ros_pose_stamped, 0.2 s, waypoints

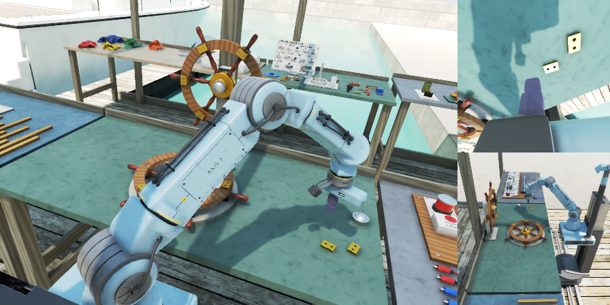R 534 -368 107, 0 0 -100, -45 -89 0, 0. Base. Camera -251 -288 651, 84 26 -48, 34 -94 8
pose: {position: {x: 0.5342, y: -0.3678, z: 0.1069}, orientation: {x: 0.973, y: -0.231, z: 0.002, w: 0.001}}
gripper: {position: 0.0000}
base: {forward: 0.0000, left: 0.0000, turn_left: 0.000}

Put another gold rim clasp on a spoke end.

pose: {position: {x: 0.5282, y: -0.3866, z: 0.1129}, orientation: {x: 0.973, y: -0.231, z: 0.002, w: 0.001}}
gripper: {position: 0.0380}
base: {forward: -0.0001, left: 0.0003, turn_left: 0.000}
